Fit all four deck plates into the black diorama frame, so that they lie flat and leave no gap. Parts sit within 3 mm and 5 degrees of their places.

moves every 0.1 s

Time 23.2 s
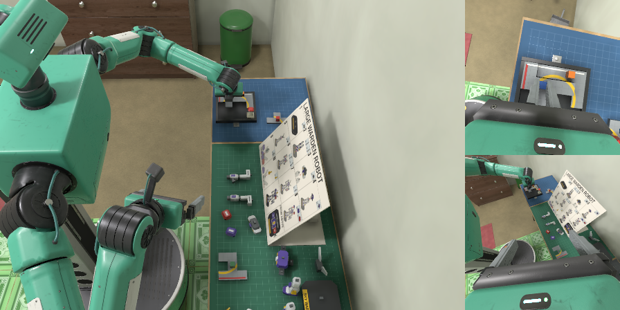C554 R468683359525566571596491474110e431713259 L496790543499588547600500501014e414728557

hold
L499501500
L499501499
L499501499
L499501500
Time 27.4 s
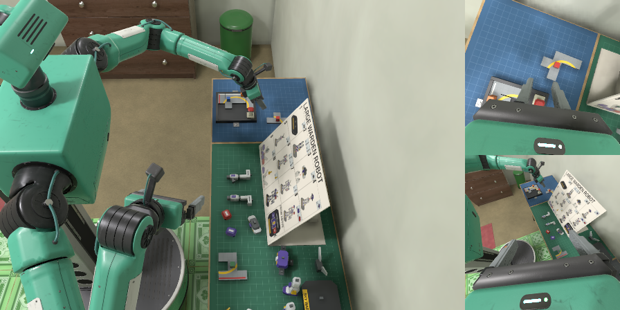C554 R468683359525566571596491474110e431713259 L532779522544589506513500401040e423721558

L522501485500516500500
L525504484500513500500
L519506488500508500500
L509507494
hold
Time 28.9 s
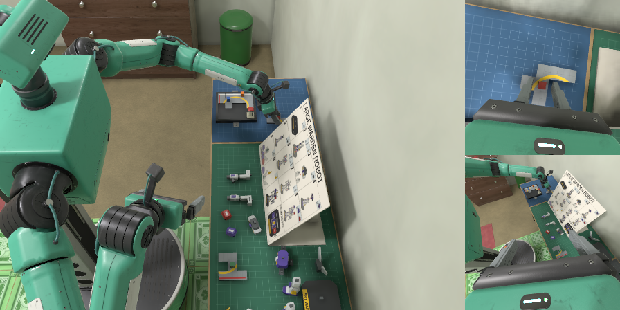C554 R468683359525566571596491474110e431713259 L548795516544590498498499400040e436731546

hold
hold
L500499500500500500460
hold
hold
hold
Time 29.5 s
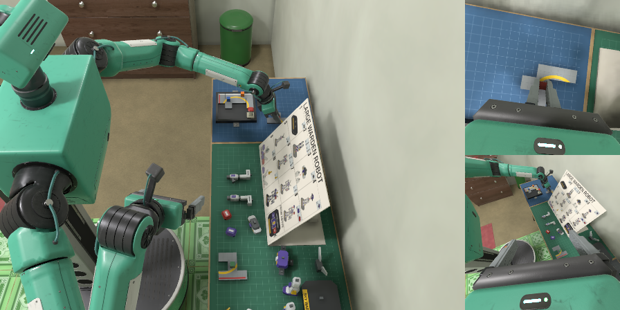C554 R468683359525566571596491474110e431713259 L548795516544590499498499400014e436731546

hold
hold
L499485500
L498470500500501500500
L496463501500507500500
L493465500500514500500
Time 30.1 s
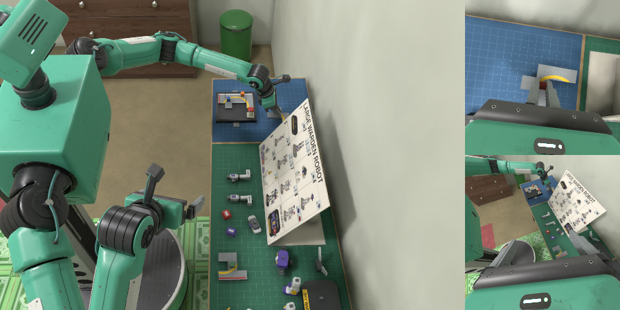C554 R468683359525566571596491474110e431713259 L547785516544590497494500400014e436727548

L491470502500517500500
L489476503500518500500
L487481504500519500500
L485484505500519500500
L483488505500519500500
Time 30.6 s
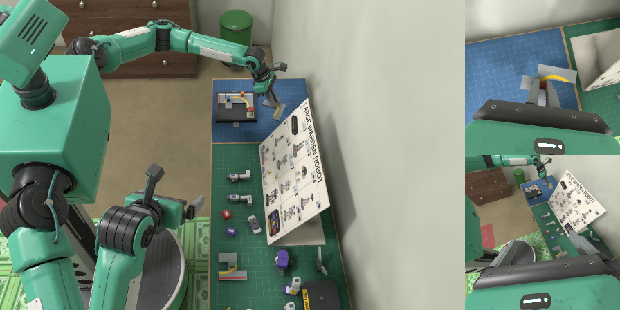C554 R468683359525566571596491474110e431713259 L541773518540590482460500408014e430719555

L483491505500519500500
L482493506500519501500
L482495506500519501500
L482496506500519500500
L481497506500519500500
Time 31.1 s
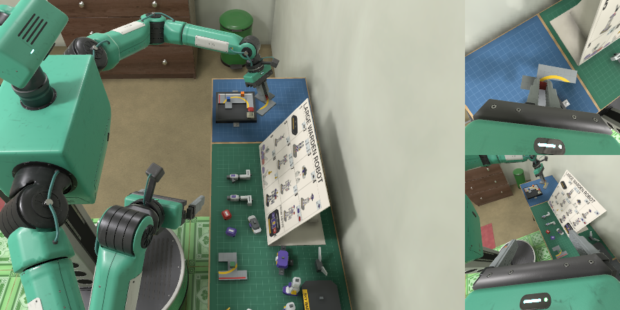C554 R468683359525566571596491474110e431713259 L532769521531590469430500428014e425715559

L481498506500519500500
L481499506500520500500
L481500507500519500500
L480501507500519500500
L479503507500519500500
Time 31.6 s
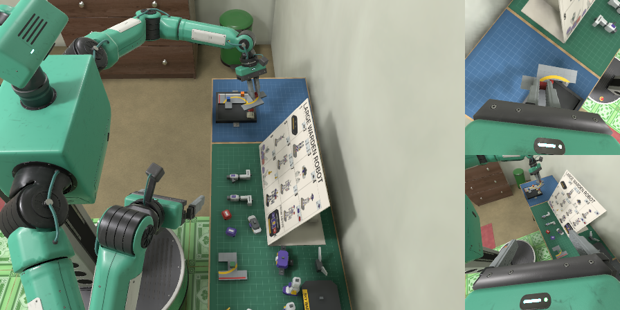C554 R468683359525566571596491474110e431713259 L522770524518590460409500458014e421713562

L479504508500519500500
L479507508500519500500
L479512508500519501500
L479521508500517501500
L482528507500514500500
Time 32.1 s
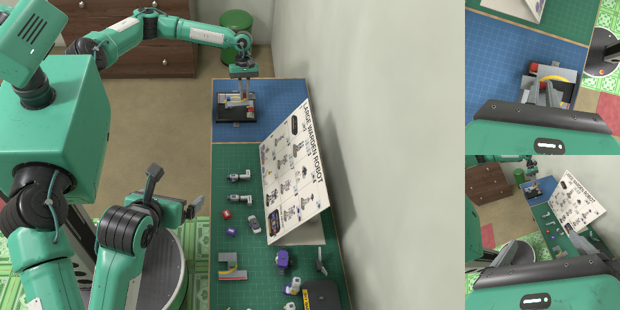C554 R468683359525566571596491474110e431713259 L511776529503590456400499491014e418713563

L488524504500508500500
L494516502
L498507500
hold
hold
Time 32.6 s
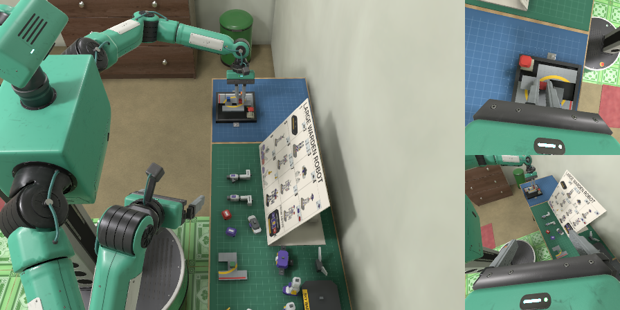C554 R468683359525566571596491474110e431713259 L508784530500590456400499498014e417715562

hold
L504501494
L509503488500501499500
L507505490
L502505496
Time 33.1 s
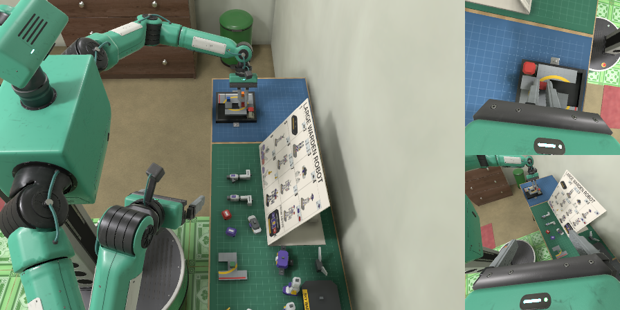C554 R469683359525566571596491474110e431713259 L511786527500590456400499499014e420717560

L499504500
L498504500
hold
hold
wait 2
L499500499
